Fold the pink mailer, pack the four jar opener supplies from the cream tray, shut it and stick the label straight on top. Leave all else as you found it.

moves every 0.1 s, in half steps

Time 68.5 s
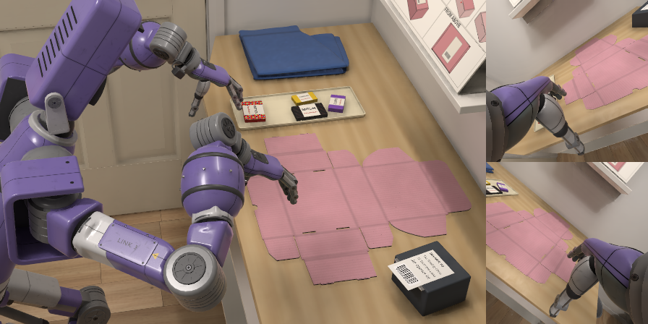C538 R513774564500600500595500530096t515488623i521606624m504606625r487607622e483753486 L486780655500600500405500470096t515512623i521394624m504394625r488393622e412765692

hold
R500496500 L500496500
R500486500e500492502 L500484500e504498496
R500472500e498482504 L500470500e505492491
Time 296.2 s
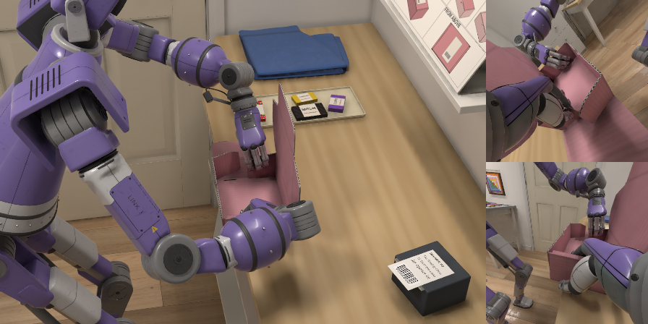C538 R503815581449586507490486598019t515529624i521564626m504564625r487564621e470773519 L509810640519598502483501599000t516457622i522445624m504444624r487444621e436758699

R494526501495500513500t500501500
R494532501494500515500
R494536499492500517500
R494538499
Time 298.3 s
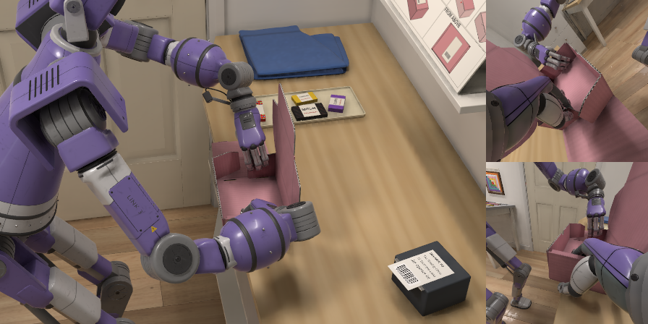C538 R503815581451587509490485598030t515525624i521569626m504569625r487570621e469773519 L509810640520598502483501599000t516457622i522445624m504445624r487444621e436758699

R492516497497498512500
R492510497499498510500
R492506499499498508500 Lt506472484r501507497
R492502499498500504500
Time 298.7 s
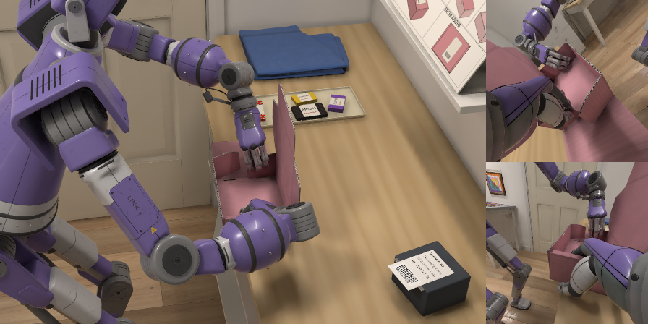C538 R503815581451587509489483598030t515525624i521569626m504569625r487570621e469773519 L509810640519598502483501599000t516457622i522445624m504445624r487445621e436758699

R494500499500500502500
R496500498
hold
hold
hold
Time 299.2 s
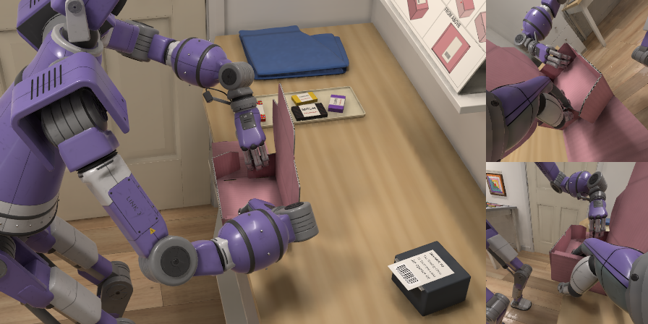C538 R502815581451586509489483598030t515525624i521569626m504569625r487570621e468773518 L509810640519598502483501599000t516457622i522445624m504445624r487445621e436758699

hold
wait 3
R502506500498500502500t500501500i500498500r500496500
R502510500498500504500t501509498i500494498m500498499r500493500
R502514502497500506500t500502500i500497500m500498500r500499500
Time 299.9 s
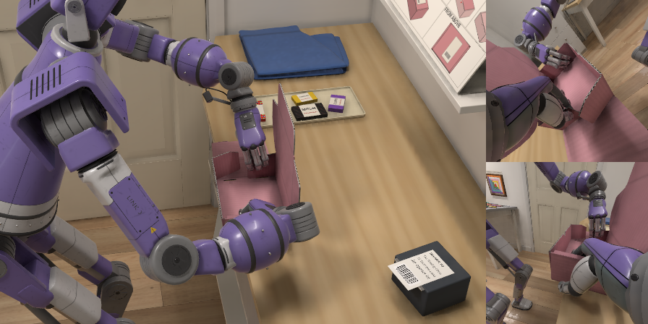C538 R502815581450586509489483598023t515529623i521565625m504568625r487565621e469773519 L509810640519598502483501599000t516457622i522445624m504445624r487445621e436758699

R500516500495502509500t500503500i500496500m500496500r500496500
R500518500493502509500m500496501r500495500
R500522500491500509500t500503500i500495500m500495500r500495500
R500522500493500511500t500503500i500495500m500495500r500495500
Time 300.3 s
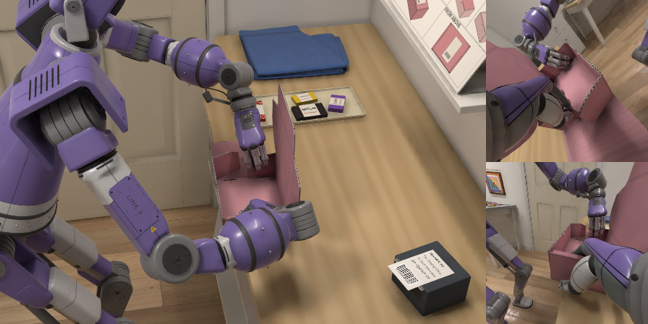C538 R503815581450586508490485598018t515530624i521563625m504564626r487562622e469773519 L509810640520598502483501599000t516457622i522445624m504445624r487445621e436758699

R498522500493500513500i501500500m500494500r501500500
Rt500503501i500501500m500495500r500501500
Rm500500499 Lt505478490i498517492m501507497r501505498
Rt500504500 L498508502t502492497i499506498m500502499r500502499
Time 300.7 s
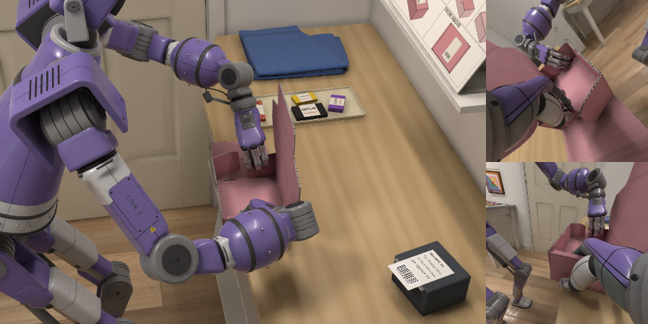C538 R503815581451587508490485598014t515533625i521563626m504561626r487562622e469773519 L509810640520598502483501599000t516457622i523446624m504445624r488445621e436758699

Rt500506500 L500504500t499500500i499499500m500499500r500499500
Rt500506500 L500504498t500500499i498498500r500499500
Rt500505500 L500500500i499500500
Rt500505499i500498499r500499500 L498476500i499500500
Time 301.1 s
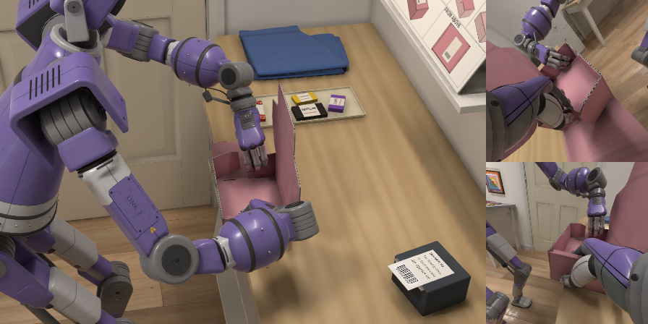C538 R503815581451587508490485598008t515539625i521563626m504562625r487562622e469773519 L508810639519598503483500598001t516460622i522443624m504443624r488443622e436758699

Rt501516493i500489496m501495498r500497499 L496450498t501502500i500497500m500496500r500496500
Rt503529485i499482493m501491496r501495498 L491442495496498500500t500510501i500491500m500491500r500491500
Rt505537478i499478491m501489495r501494498 L485450488493496505500t499509502i500494501m500495501r500495500
Rt505535479 L471462475485490510500t499510502i499492501m500494501r500493500
